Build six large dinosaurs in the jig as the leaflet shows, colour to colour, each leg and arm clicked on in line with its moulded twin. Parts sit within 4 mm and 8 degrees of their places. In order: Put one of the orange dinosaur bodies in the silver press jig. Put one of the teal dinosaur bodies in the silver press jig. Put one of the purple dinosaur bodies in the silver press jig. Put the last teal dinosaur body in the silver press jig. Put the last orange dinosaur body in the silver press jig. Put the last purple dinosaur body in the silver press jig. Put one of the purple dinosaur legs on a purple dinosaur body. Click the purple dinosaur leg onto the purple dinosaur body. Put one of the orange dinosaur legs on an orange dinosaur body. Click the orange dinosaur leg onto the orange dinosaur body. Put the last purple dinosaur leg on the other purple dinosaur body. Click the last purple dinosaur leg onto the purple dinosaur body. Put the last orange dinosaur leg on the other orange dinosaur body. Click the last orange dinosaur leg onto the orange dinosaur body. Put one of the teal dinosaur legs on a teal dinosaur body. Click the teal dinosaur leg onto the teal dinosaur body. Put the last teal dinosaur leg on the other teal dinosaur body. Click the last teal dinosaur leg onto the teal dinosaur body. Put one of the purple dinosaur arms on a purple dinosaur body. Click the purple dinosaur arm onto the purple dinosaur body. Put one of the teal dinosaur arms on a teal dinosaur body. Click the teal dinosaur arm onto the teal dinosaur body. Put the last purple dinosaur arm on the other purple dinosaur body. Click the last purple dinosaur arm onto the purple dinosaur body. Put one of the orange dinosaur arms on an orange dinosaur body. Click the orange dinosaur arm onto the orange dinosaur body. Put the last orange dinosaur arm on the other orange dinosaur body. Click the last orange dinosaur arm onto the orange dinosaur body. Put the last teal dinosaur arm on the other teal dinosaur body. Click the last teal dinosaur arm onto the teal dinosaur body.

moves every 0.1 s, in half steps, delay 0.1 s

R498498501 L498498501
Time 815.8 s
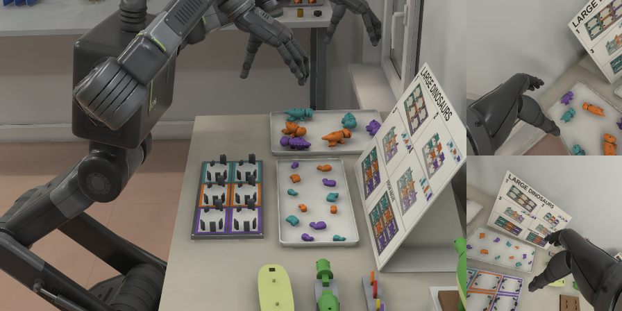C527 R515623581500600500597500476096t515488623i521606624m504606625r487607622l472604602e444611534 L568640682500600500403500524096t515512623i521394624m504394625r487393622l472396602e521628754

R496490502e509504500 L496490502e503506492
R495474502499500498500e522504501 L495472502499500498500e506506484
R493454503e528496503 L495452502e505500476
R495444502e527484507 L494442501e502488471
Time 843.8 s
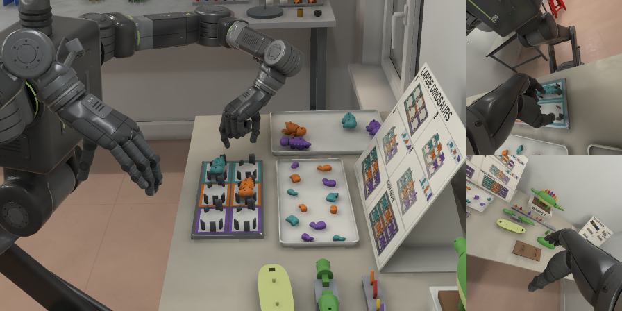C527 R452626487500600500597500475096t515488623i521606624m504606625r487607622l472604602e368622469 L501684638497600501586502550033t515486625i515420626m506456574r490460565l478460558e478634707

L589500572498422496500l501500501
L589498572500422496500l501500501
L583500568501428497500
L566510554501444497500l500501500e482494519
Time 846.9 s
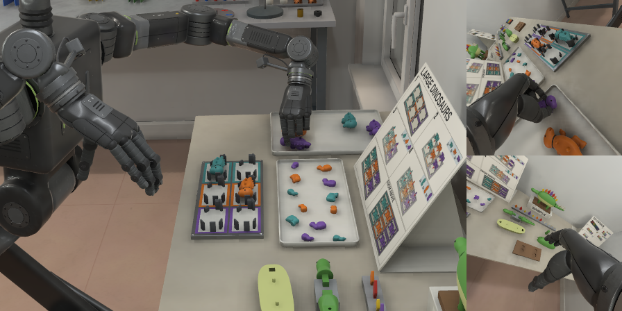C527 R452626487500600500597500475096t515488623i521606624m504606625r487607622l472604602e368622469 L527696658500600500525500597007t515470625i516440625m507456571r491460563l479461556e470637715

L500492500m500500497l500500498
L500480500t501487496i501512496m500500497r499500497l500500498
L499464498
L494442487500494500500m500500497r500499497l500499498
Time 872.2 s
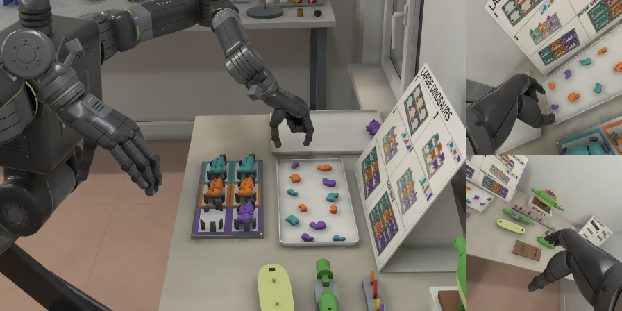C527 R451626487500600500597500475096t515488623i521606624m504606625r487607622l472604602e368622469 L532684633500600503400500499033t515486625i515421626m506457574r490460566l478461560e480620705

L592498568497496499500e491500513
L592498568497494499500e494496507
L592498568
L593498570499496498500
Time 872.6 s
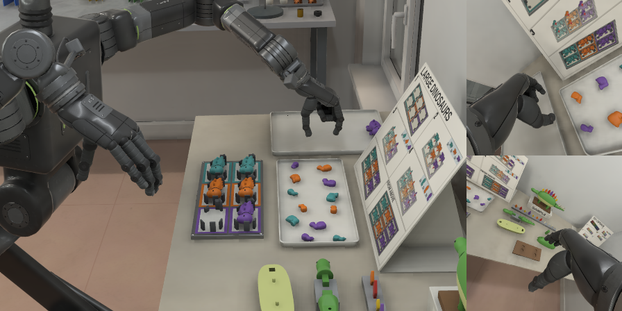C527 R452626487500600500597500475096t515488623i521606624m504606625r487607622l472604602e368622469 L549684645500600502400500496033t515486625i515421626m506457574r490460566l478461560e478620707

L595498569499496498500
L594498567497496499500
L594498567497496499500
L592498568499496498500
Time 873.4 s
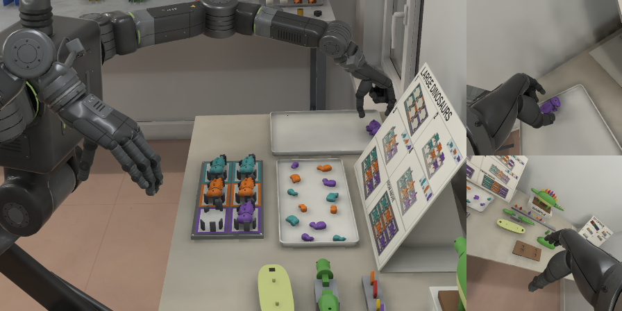C527 R452626487500600500597500475096t515488623i521606624m504606625r487607622l472604602e368622469 L584686671499600500400499492033t515486625i515421626m506457574r490460566l478461560e486625696

L507510506
hold
hold
hold
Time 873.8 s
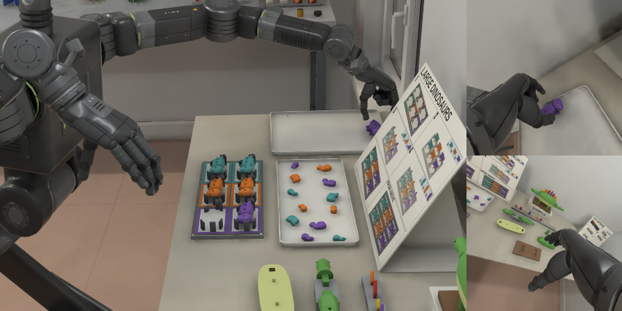C527 R452626487500600500597500475096t515488623i521606624m504606625r487607622l472604602e368622469 L586688672500600500400500491033t515486625i515421626m506457574r490460566l478461560e487627693

hold
hold
L497498499
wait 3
L498506501500498500500t500495500i500505500
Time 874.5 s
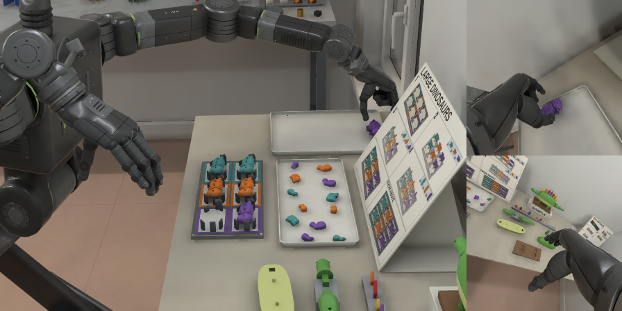C527 R452626487500600500597500475096t515488623i521606624m504606625r487607622l472604602e368622469 L586688672500600500400500491033t515486625i515421626m506457574r490460566l478461560e487627693

L496518500
L496526500500498500500t500495500i500506500
L498528501500498500500t500496500i500506500
L498524501t500496500i500506500
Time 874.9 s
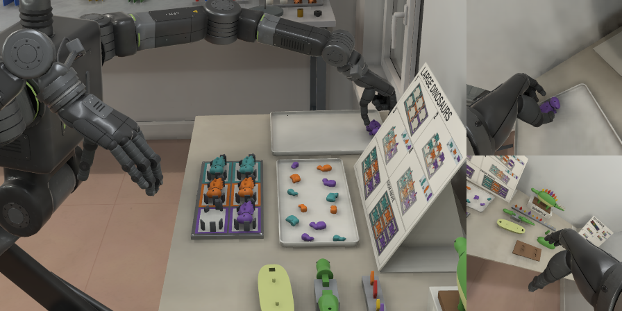C527 R452626487500600500597500475096t515488623i521606624m504606625r487607622l472604602e368622469 L586693672500600500401500490024t515481625i515427626m506457574r490460566l478461560e487629692

L498520501t500496500i500506500
L498514501t500495500i500506500
L498508501t500495500i500507500
Lt500495500i501507500
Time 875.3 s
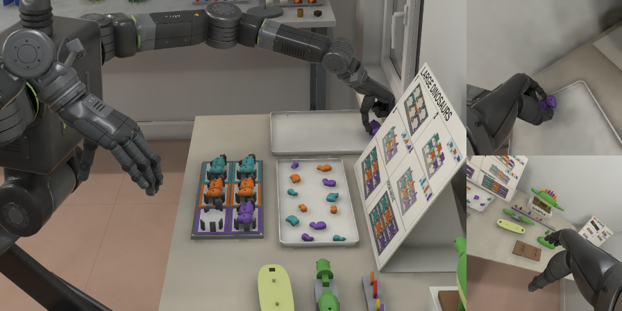C527 R452626487500600500597500475096t515488623i521606624m504606625r487607622l472604602e368622469 L586696672500600500401500490015t515475625i515435626m506457574r490460566l478461560e487631692

Lt500495500i501507500
Lt500495500i501507500
Lt500497500
Lt500495499i500506498r500500499l500500499
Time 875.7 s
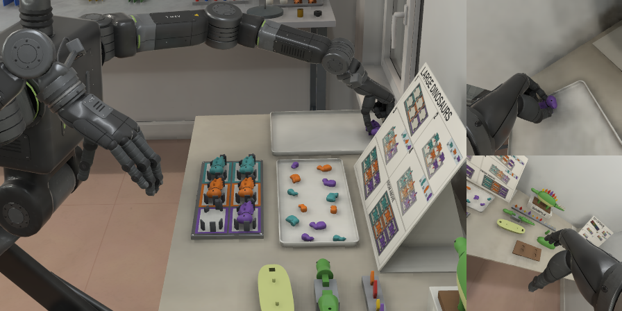C527 R452626487500600500597500475096t515488623i521606624m504606625r487607622l472604602e368622469 L586696672500600500401500490009t515472625i516440627m506457574r490460566l478461560e487631692

Lt500491497i501509496m500500497r500500497l500500498
Lt501488496i502511495l501500497
Lt501487496i502511496m500500497r500500497
L498496501t501491498i501508498m500500497r500500497l501499498
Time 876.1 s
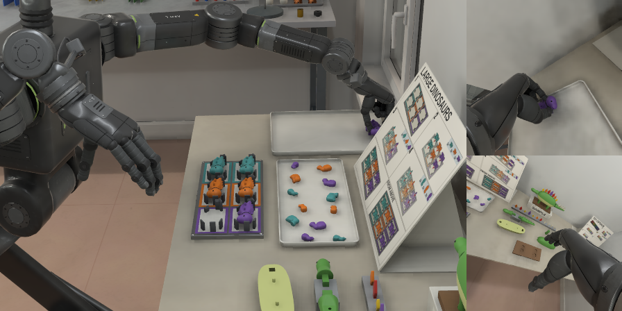C527 R452626487500600500597500475096t515488623i521606624m504606625r487607622l472604602e368622469 L586696672500600500401500490007t515471624i516442625m506456571r490460563l479461557e487631692

L498492501t501493499i501506499m500500497l500500498
L498478501m500500497r500500497l500500498
L497462499m500500497r500499498l500499498
L486440489
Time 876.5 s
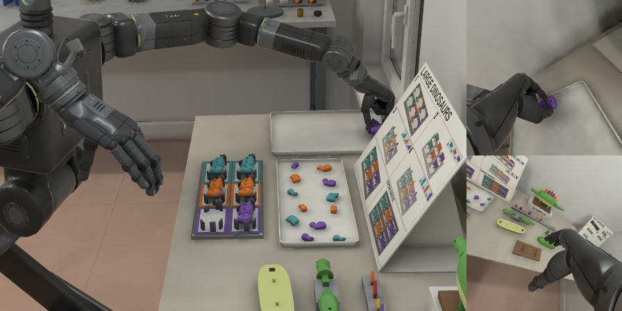C527 R452626487500600500597500475096t515488623i521606624m504606625r487607622l472604602e368622469 L585693672500600500401500490008t515471625i516441626m506456568r490460560l479460554e487629693

L471432476e487454525
L446448450500502500500e481458535
L424478429500504500500t501492498i501508498e481472535
L412498417t501491498i501509497r500499499
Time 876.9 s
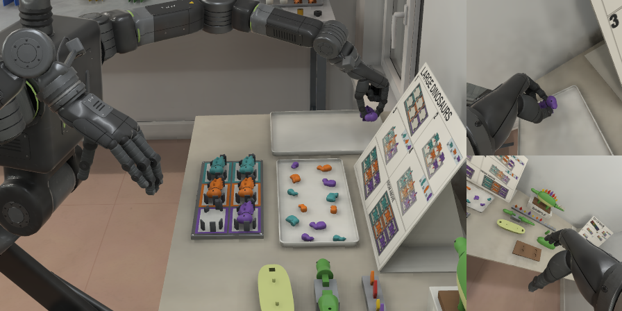C527 R452626487500600500597500475096t515488623i521606624m504606625r487607622l472604602e368622469 L576683662501600500400501491008t515471625i516441626m506456567r490459560l478459554e483622699

L411498415498504501500t501490498i501510497m500499498r500499498l500500499
L411498415499506503500t501489497i501511496l500500498
L412500417t501487496m500499497r500499498e497492503
L410500413501504502500t501486496i502512496e505490491
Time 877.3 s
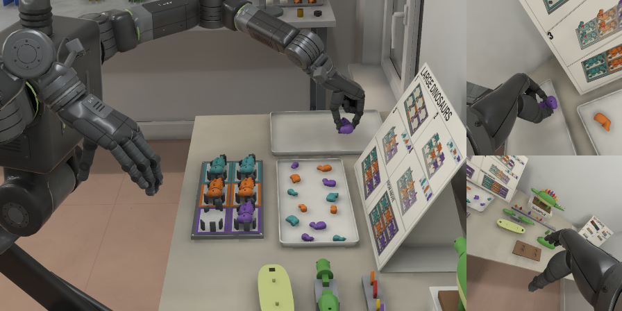C527 R452626487500600500597500475096t515488623i521606624m504606625r487607622l472604602e368622469 L558683645501600500400501494008t515471625i516442626m506455565r490458558l478459552e481620702

L409500416501504502500r500499498l500499499e509490485
L411496415498506501500e513492476
L411498415498506501500
L411500415
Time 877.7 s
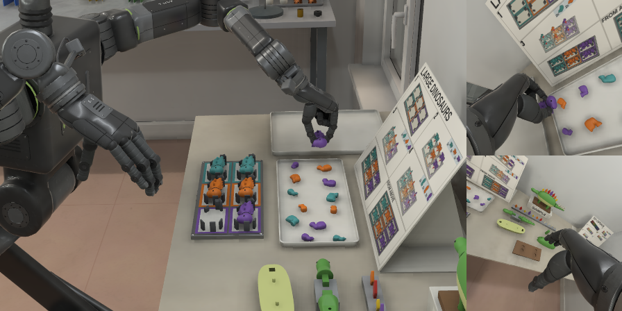C527 R452626487500600500597500475096t515488623i521606624m504606625r487607622l472604602e368622469 L540683628501600500400501497008t515471624i516441626m506455563r490457556l478458551e484619699

L411500415501504502500
L412500417501504502500e526496446
L412498417501506502500e527492437
L412498417t502489497i502511496m500500499e527492429
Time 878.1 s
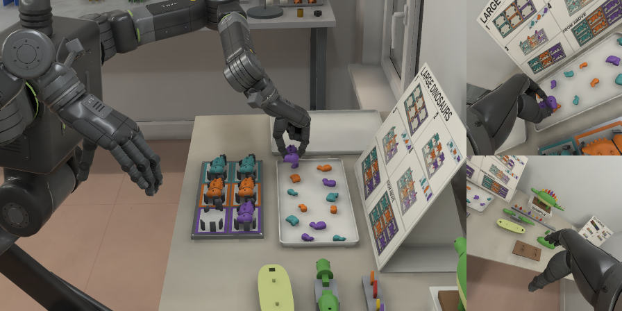C527 R452626487500600500597500475096t515488623i521606624m504606625r487607622l472604602e368622469 L522683610501600500400501500008t515471624i516441626m506455563r490457556l478458551e489618688

L412498417498504501500t502488497i502512496e525498420
L412500417498504501500t501489497i501511496e523500411
L412498417500506500500t501487497i502512496e519502401
L411498415t501488497i502511496e515504392
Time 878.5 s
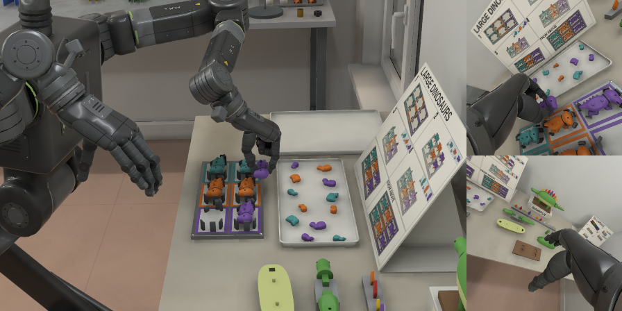C527 R452626487500600500597500475096t515488623i521606624m504606625r487607622l472604602e368622469 L507683595500600500400500502008t516471625i516442626m506455563r490457556l478458551e493618675

L413498419500504500500t501490497i502510497e507506389
L410500418499504503500t501491498i501508498e500508388
L416500422499504503500t501492498i501507498m500500501r500500501l501501501e493508391
L434510437500504500500t501491498i501509497
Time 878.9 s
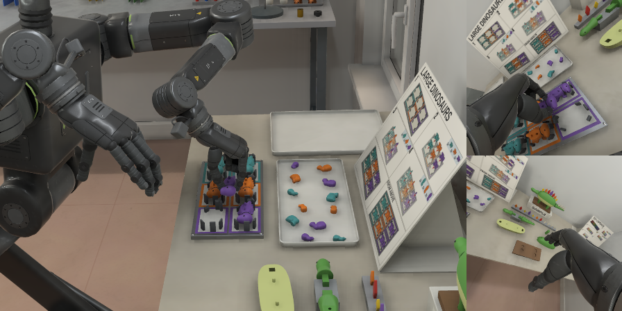C527 R452626487500600500597500475096t515488623i521606624m504606625r487607622l472604602e368622469 L487683576500600500400500505008t516471625i516441626m506455563r490457556l478458551e494619648

L456522461t501490497i501510496
L479520483t501488497i501511496
L495510498r499500499l500499499
L499502503t501490498i502509498
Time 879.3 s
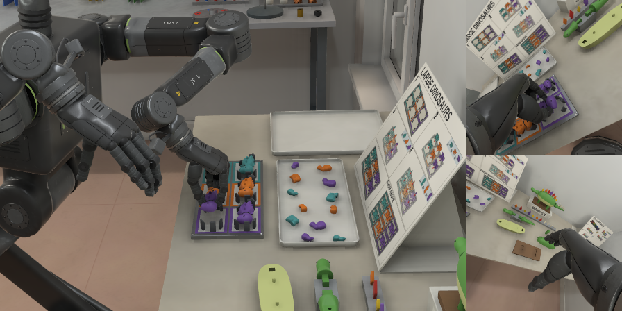C527 R452626487500600500597500475096t515488623i521606624m504606625r487607622l472604602e368622469 L481687570501600500400501507008t516471624i516442626m506455563r490457557l478459552e493622640

Lt500493499i501506499r499500500l501500500
Li501507498m500501502r500500502l501501501
Lt500494498r500501502l501501502
Lm500501502
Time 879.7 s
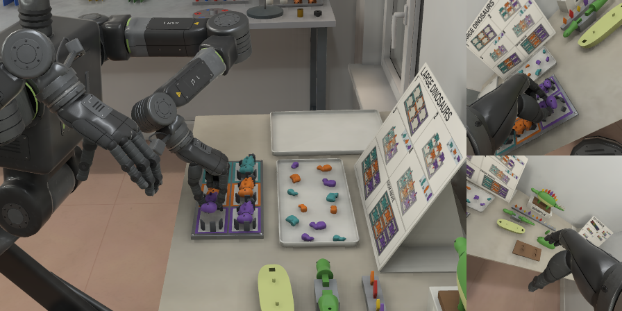C527 R452626487500600500597500475096t515488623i521606624m504606625r487607622l472604602e368622469 L481687570501600500400501507008t515471625i516441626m506456565r490458558l479459552e493622640

hold
hold
L502498504
hold
hold
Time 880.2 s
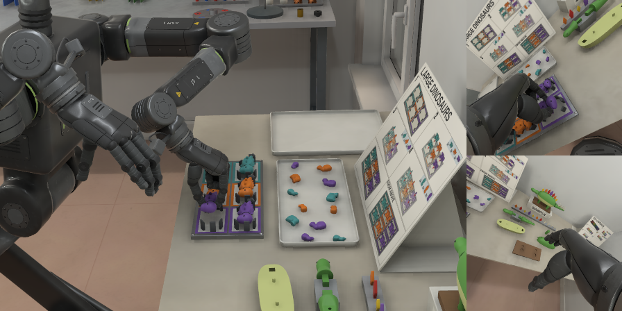C527 R452626487500600500597500475096t515488623i521606624m504606625r487607622l472604602e368622469 L481687571500600500400500507008t515472624i516441626m506456566r490458558l479459553e493622640

hold
L503506501507498501500
L505514498512496503500
L503522497
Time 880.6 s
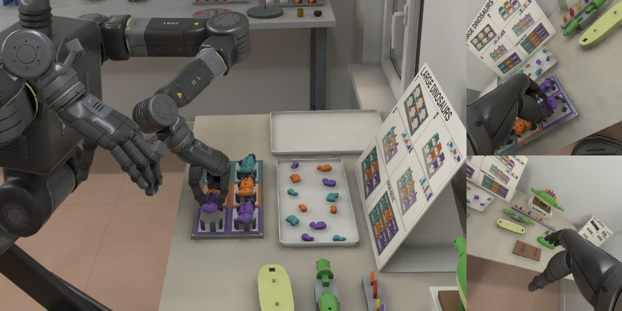C527 R452626487500600500597500475096t515488623i521606624m504606625r487607622l472604602e368622469 L482688571500600503400500506008t515472624i516441626m506456566r490458558l479459553e493622640

L502522499
L499520503
L500514504500500500500
L500512504
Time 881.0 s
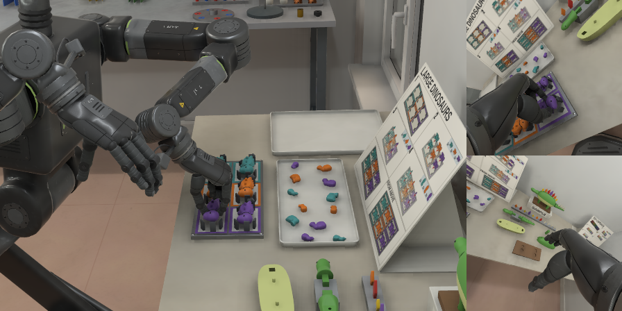C527 R452626487500600500597500475096t515488623i521606624m504606625r487607622l472604602e368622469 L482693570499600506400499505008t515472624i516441626m506456566r490458558l479459553e492626637

L499510503
hold
hold
hold
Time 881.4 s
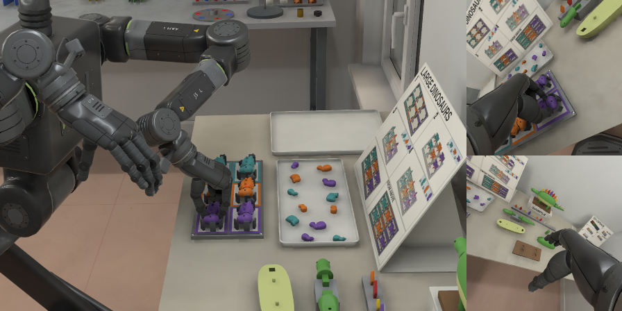C527 R452626487500600500597500475096t515488623i521606624m504606625r487607622l472604602e368622469 L482695570499600506400498505008t515472624i516441626m506456566r490458558l479459553e492626637

L501500502t500496499i500503499
Lt501500500i500501500
Lt500501500i500499500
Lt500502500i500498500
L499498503t500502500i500498500
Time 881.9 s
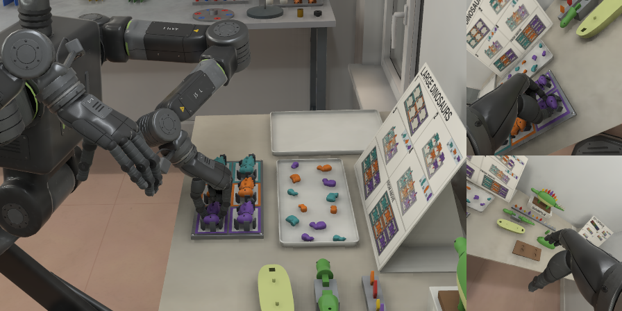C527 R451626487500600500597500475096t515488623i521606624m504606625r487607622l472604602e368622469 L482695570499600506400499505010t515473624i516440626m506456566r490458558l479459553e492627637

L499492503t500503500i500497500
L499476503t500508500i499489500m500500502r500500502l500501502
L503458503t500512500i499485500m500502504r500502503l500500503e501470502
L522448501500494500500t500512500i499485499m500502504r501503504l500500503
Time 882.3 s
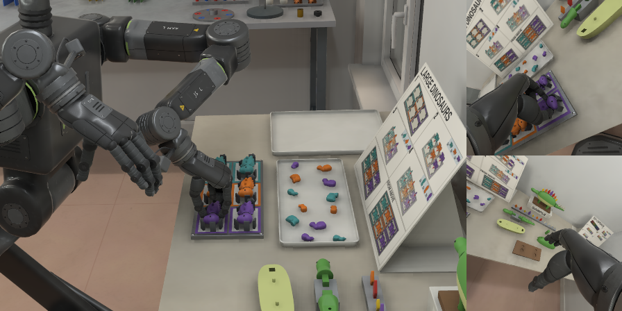C527 R452626487500600500597500475096t515488623i521606624m504606625r487607622l472604602e368622469 L482693570499600506400498505016t515477624i516436626m506456566r490458559l479459553e492626638

L548450498497484499500t500506500m500501504r500502503l500500503
L577468496497474499500t500501500m500499504r500500502
L599486495497468499500t500498500m500498504r500500502l500500502
L611498494495466498500r500500502e498502496
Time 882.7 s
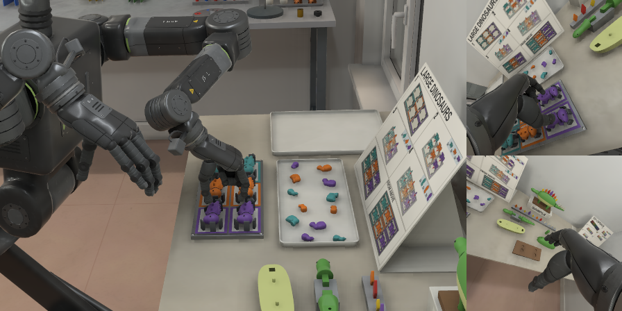C527 R451626487500600500597500475096t515488623i521606624m504606625r487607622l472604602e368622469 L494684570499600505400499492033t515487625i515421625m506457572r490461563l478460558e493621640

L613498493495464498500t500499500l500500501
L611498494496464495500r500499501
L609502493496464495500r500499501l501501501
L604518492496470495500
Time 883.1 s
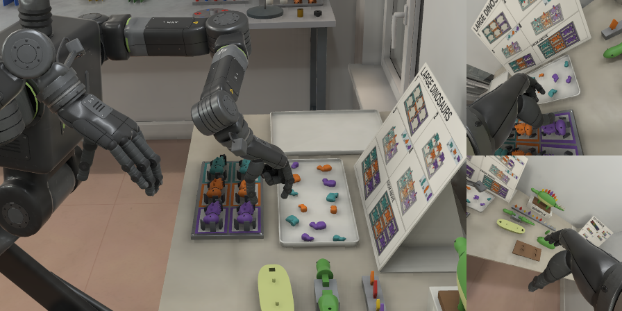C527 R452626487500600500597500475096t515488623i521606624m504606625r487607622l472604602e368622469 L517684568499600502405499467032t515485625i515421625m506456574r490460565l478460559e492623636

L596534494497476497500
L575542497499484498500
L551538497499490498500e487538471
L523526498e492534482
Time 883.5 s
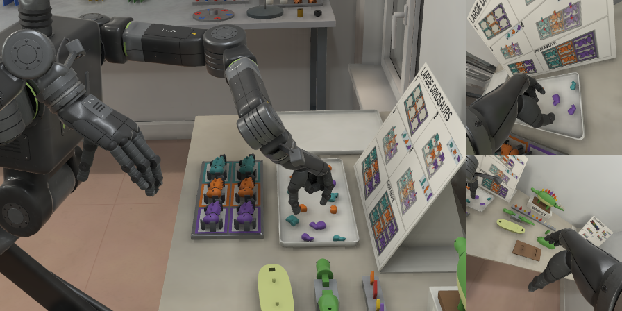C527 R452626487500600500597500475096t515488623i521606624m504606625r487607622l472604602e368622469 L535691567499600501412499453032t515485625i515421625m506456574r490460566l479461560e490630629

L506514499e495524494
Le497512499
hold
hold
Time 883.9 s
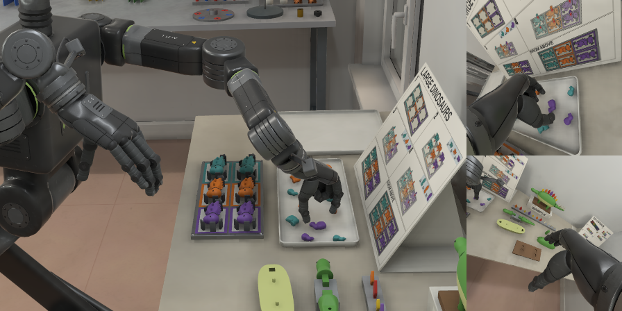C527 R452626487500600500597500475096t515488623i521606624m504606625r487607622l472604602e368622469 L537694566500600500412500452032t515485625i515421625m506456574r490460566l479461560e489633629

L499498503
hold
L499502503t500495500i500505500
L498510501
L498518501500502500500t500495500i500505500e497522497
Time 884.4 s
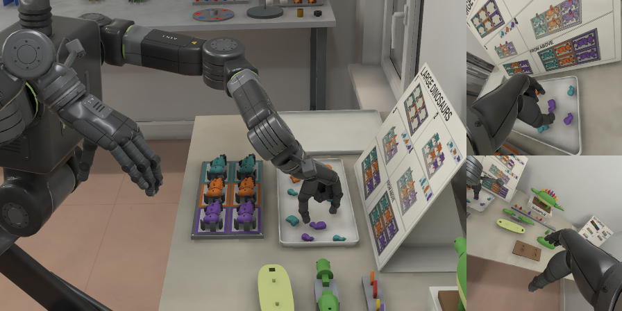C527 R452626487500600500597500475096t515488623i521606624m504606625r487607622l472604602e368622469 L537694566500600500412500452029t515483625i515423625m506456574r490460566l479461560e489634629

L498522501t500496500i500504500e495528498
L499520503t500496500i500504500e495524498
L499512503t500496500i500504500
L499506503t500495500i500504500
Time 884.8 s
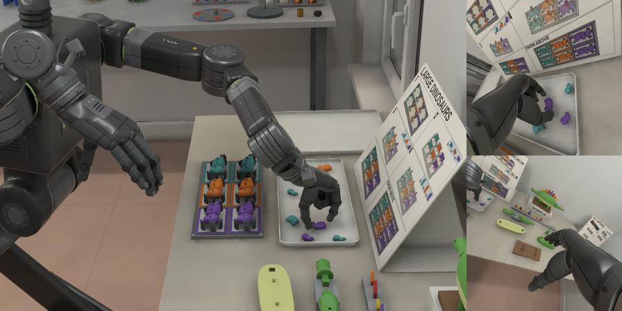C527 R452626487500600500597500475096t515488623i521606624m504606625r487607622l472604602e368622469 L537699566500600500412500453021t515478625i515428625m507456574r490460566l479461560e488638629

Lt500495500i500504500
Lt500495500i500504500
Lt500495500i500504500
Lt500494500i500504500
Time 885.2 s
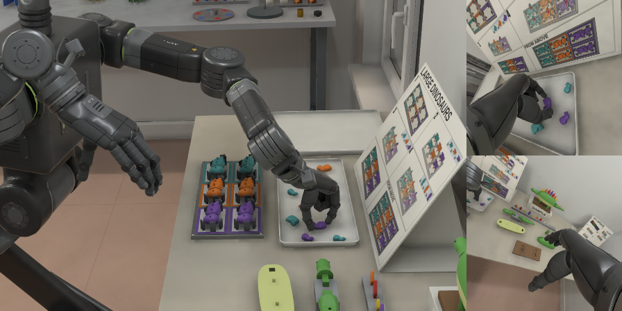C527 R452626487500600500597500475096t515488623i521606624m504606625r487607622l472604602e368622469 L537699566500600500412500453014t515473625i515433625m507456574r490460566l479461560e488638629

Li500502500
Lt500496498i500503499m500500499r500500499l500500499
Lt500497498i501503499m500500498r500499498l500500498
L499498503m500500497
Lr500499498l500500498
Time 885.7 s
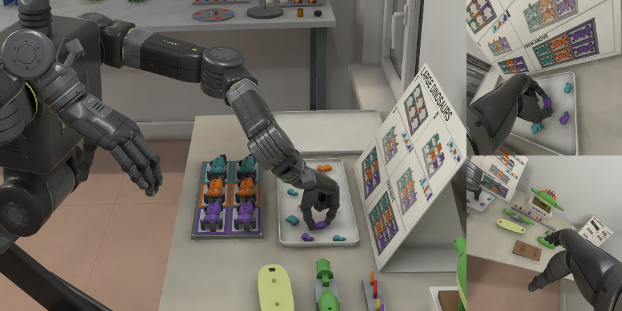C527 R452626487500600500597500475096t515488623i521606624m504606625r487607622l472604602e368622469 L537699566500600500412500453012t515472624i515434625m507456573r490460564l479460558e488638629

L498496501
L499494503
L499488503
L499482503
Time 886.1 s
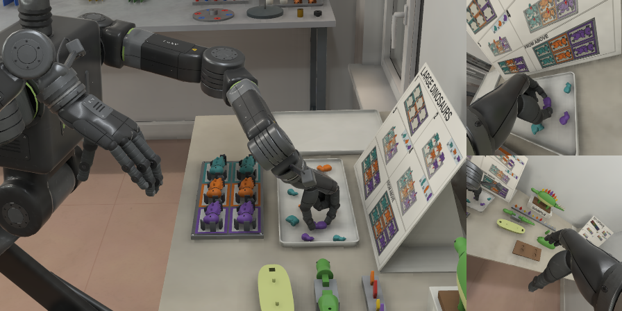C527 R452626487500600500597500475096t515488623i521606624m504606625r487607622l472604602e368622469 L537699566500600500412500453012t515472624i516434625m507456571r490459563l479460557e488638629

L498474501
L498470501
L499474503
hold
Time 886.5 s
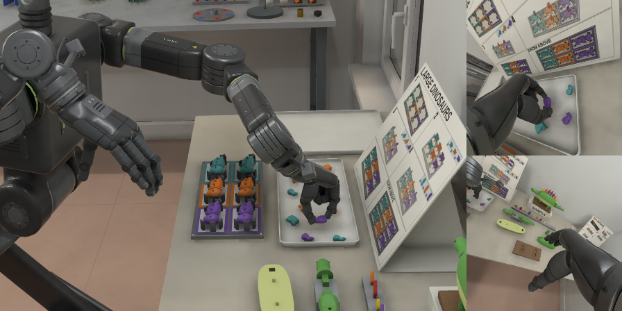C527 R452626487500600500597500475096t515488623i521606624m504606625r487607622l472604602e368622469 L537694566500600500412500453012t515472624i516434625m507456571r490459563l479460557e489636629

hold
hold
L480488505500506500500
L457476511500512500500
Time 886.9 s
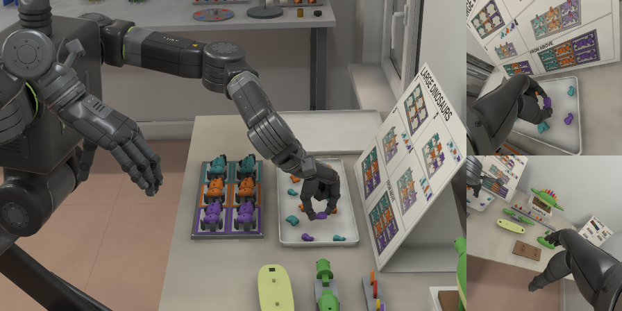C527 R452626487500600500597500475096t515488623i521606624m504606625r487607622l472604602e368622469 L537693566500600500412500453012t515472624i516434625m507456571r490459563l479460557e489635630

L429460519499522498500
L408456524499532498500e520474563
L392466527500542500500e517476567
L385482528500550500500e513486569
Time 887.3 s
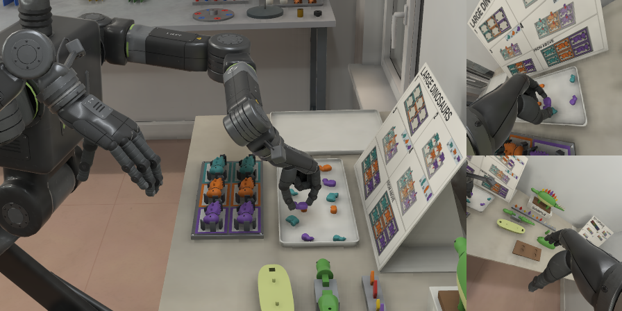C527 R452626487500600500597500475096t515488623i521606624m504606625r487607622l472604602e368622469 L521686569502600500405501470012t515472624i516434625m507456571r490459563l479460557e493631643

L383494529498556501500e508496562
L381498528498560501500e507496558
L381498528498560501500e504496547
L383500529498558501500e501500541
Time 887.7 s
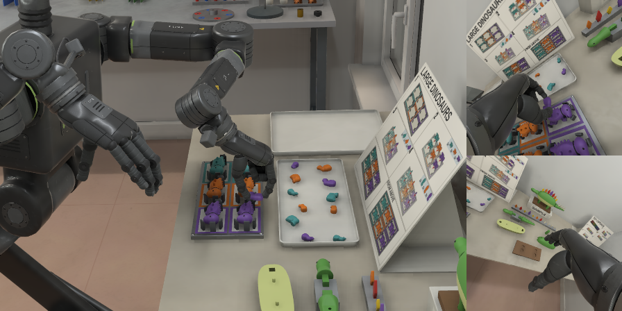C527 R452626487500600500597500475096t515488623i521606624m504606625r487607622l472604602e368622469 L498685574502600498400502508012t515472624i516434625m507456571r490459563l479460557e495630655

L405502523498548501500e501502530
L431504518499534503500e500504520
L460508509499520503500e500504509
L485506505
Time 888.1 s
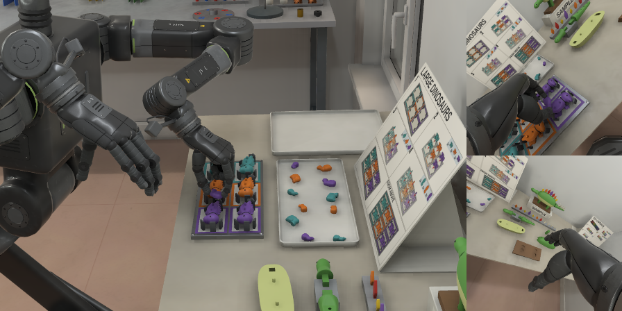C527 R451626487500600500597500475096t515488623i521606624m504606625r487607622l472604602e368622469 L481685578501600496407502537012t515472624i516434625m507456571r490459563l479460557e495631660

hold
L501500502
hold
hold
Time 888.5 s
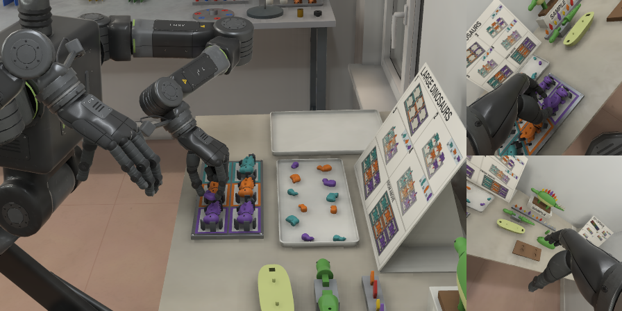C527 R452626487500600500597500475096t515488623i521606624m504606625r487607622l472604602e368622469 L480686578500600496408502539012t515472624i516434625m507456571r490459563l479460557e495631660

L501506502502500499500
L503512501
L503514501
L501512502499502498500
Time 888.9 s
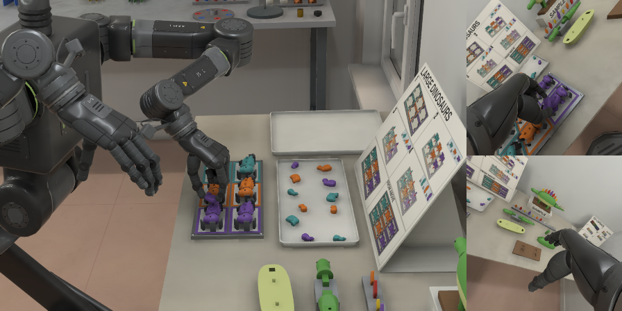C527 R451626487500600500597500475096t515488623i521606624m504606625r487607622l472604602e368622469 L480688578501600497408502539012t515472624i516434625m507456571r490459563l479460557e495632659

L499512503
L499510503500500500500
hold
L500502500
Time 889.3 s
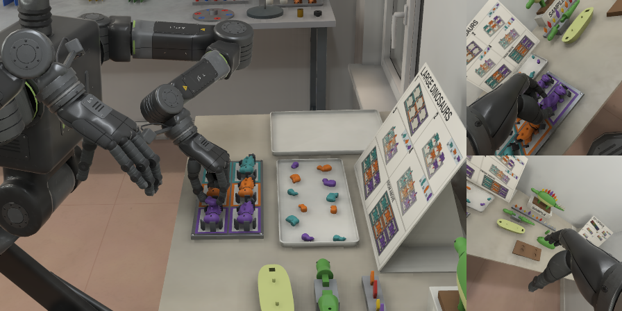C527 R451626487500600500597500475096t515488623i521606624m504606625r487607622l472604602e368622469 L480690578501600497408502539012t515472624i516434625m507456571r490459563l479460557e494633659

hold
hold
hold
Lt501499500i500501500
Lt500501500i500501500
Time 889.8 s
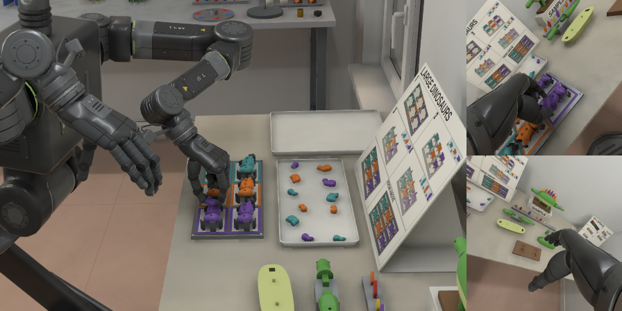C527 R451626487500600500597500475096t515488623i521606624m504606625r487607622l472604602e368622469 L480690578501600497408502539012t515472624i516434625m507456571r490459563l479460557e494633659

L499498503i500499500
Lt500502500i500498500
Lt500502500i500497500
L501498502t500502500
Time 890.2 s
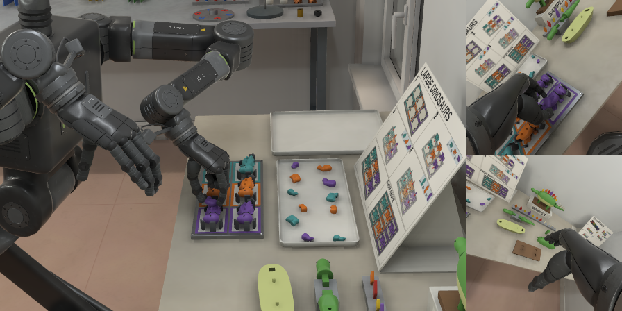C527 R451626487500600500597500475096t515488623i521606624m504606625r487607622l472604602e368622469 L480690578501600497408502539015t515474624i516432625m507456571r490459563l479460557e494633659

Lt500502500i500498500m500500501r500500501l500500501
Lt500502500m500500502r500500502l500500502
L501496502
L499492503m500500502
L495488504r500501501l501500501
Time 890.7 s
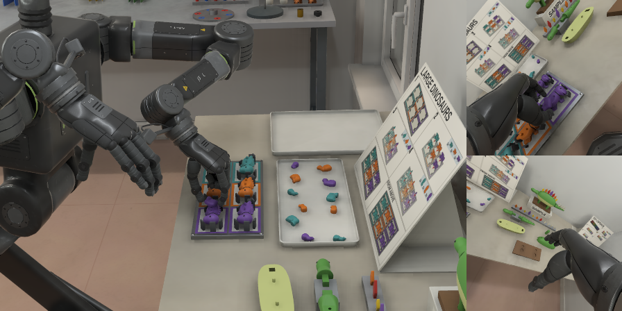C527 R452626487500600500597500475096t515488623i521606624m504606625r487607622l472604602e368622469 L480690578501600497408502539019t515477624i516430625m507456573r490459565l478460559e494633659

L487482506i499500500
L480484509
L476490511
L480500509
